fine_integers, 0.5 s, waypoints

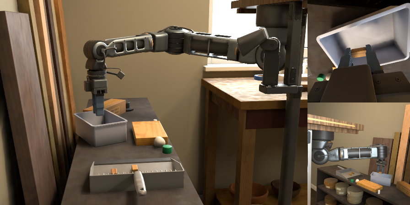R 940 -83 108, 0 1 -100, 27 -96 -1, 33. Camera 893 1190 422, -12 -97 -22, -99 12 0
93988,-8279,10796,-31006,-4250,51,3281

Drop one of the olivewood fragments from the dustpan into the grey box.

95660,-11590,3935,-30970,-4654,19,5181
